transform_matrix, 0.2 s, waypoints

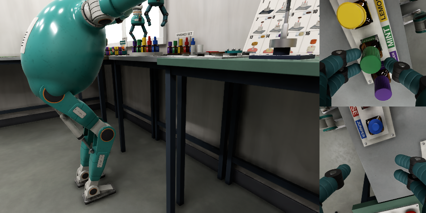R 388 -240 1037, 0 0 -100, 97 -26 0, 60, tips 0 -40 146, 12 38 146, -12 37 146. L 406 -8 965, 0 0 -100, -93 37 -1, 31, tips 0 24 145, 12 -24 147, -12 -23 147. Base. Camera -262 -1170 883, 56 78 -28, 81 -58 -2
right matrix: 0.262 0.965 0.002 0.388 0.965 -0.262 -0.002 -0.240 -0.002 0.002 -1.000 1.037; gripper: 0.060; thumb: 0.000 -0.040 0.146; index: 0.012 0.038 0.146; middle: -0.012 0.037 0.146
left matrix: -0.371 -0.929 0.005 0.406 -0.929 0.371 -0.003 -0.008 0.001 -0.006 -1.000 0.965; gripper: 0.031; thumb: 0.000 0.024 0.145; index: 0.012 -0.024 0.147; middle: -0.012 -0.023 0.147
base: 0.000 0.000 0.000

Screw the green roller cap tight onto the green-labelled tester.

right thumb: 0.000 -0.039 0.146; middle: -0.012 0.038 0.146
left matrix: 0.471 -0.882 0.005 0.405 -0.882 -0.471 0.000 -0.009 0.002 -0.004 -1.000 0.965; gripper: 0.030; index: 0.012 -0.023 0.147
